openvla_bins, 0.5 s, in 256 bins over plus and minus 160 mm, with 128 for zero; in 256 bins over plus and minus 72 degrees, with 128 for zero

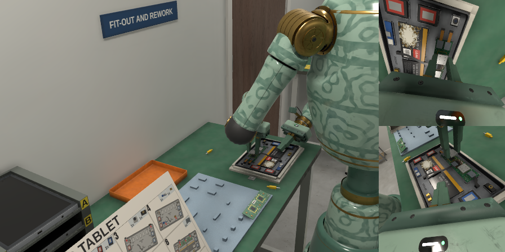R 363 87 1413, -69 69 -23, -56 -32 76, 0. L 247 94 1388, 4 91 42, -84 -20 51, 23. Base. Camera 717, -5 -91 -41

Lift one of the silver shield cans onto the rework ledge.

128 129 129 128 128 128 0 82 122 164 128 128 128 49 128 128 128
